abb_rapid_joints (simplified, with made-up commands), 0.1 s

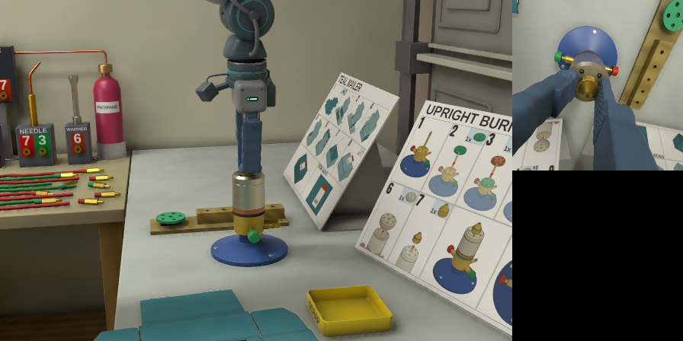R joints 13 45 88 6 46 7, 640 -126 157, 4 7 -100, 41 91 8, 24. Torso joints 229. Base. Camera 98 -1012 427, 52 82 -26, 84 -54 -1
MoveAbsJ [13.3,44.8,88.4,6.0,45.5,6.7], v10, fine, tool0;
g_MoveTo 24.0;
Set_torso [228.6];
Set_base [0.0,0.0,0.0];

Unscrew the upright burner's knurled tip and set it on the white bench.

MoveAbsJ [13.3,45.1,88.0,5.9,47.8,-19.8], v40, fine, tool0;
g_MoveTo 0.0;
Set_base [0.0,0.1,0.0];
